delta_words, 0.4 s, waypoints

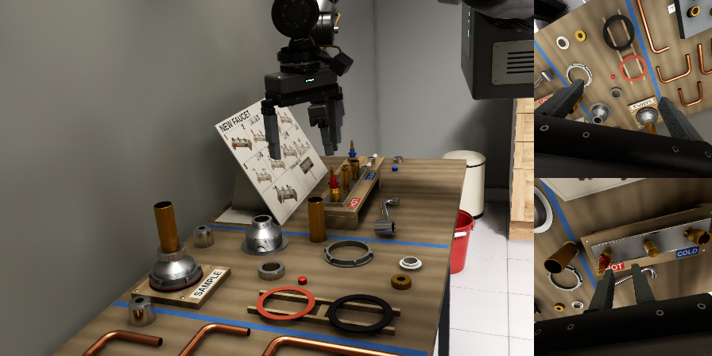R 122 375 1252, 10 99 -3, 38 -1 92, 26. L 41 237 835, 0 100 0, -86 0 -50, 110. Base. Camera 553, -3 33 94, 99 10 0

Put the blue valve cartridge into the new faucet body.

R right 39 down 11 away 147 tipaway 1 tipleft 2 L away 1 tipaway 0 B500500500
